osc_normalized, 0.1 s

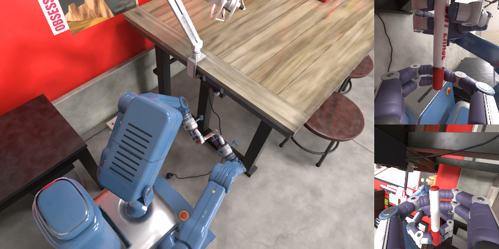R 617 92 405, 14 92 37, 25 33 -91, 11, tips 0 -17 131, 12 11 130, -12 10 130. L 528 92 382, -5 -78 -62, -25 -60 76, 14, tips 0 18 130, 12 -13 130, -12 -13 130. Camera -26 -311 1491, 43 40 -81, 71 -70 3

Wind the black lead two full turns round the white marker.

[0.000, 0.000, 0.000, 0.000, 0.000, 0.000, 1.00, 0.000, 0.000, 0.000, 0.000, 0.000, 0.000, 0.000, 0.000, 0.000, -0.007, 0.001, 0.000, 0.000, 0.000, 0.000, 0.99, 0.000, 0.000, 0.000, 0.000, 0.000, 0.000, 0.000, 0.000, 0.000]
